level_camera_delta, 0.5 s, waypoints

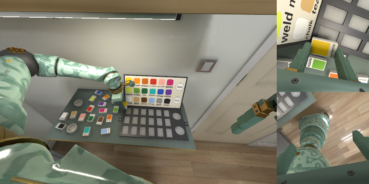R 274 221 78, 0 100 0, 91 0 -41, 110. L -90 498 381, 17 99 1, 3 0 -100, 47. Base. Head 24 46. Camera 567, 0 72 69, 100 0 0

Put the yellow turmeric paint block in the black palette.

R500500500 L521525490500513499490 B500500500 E499500
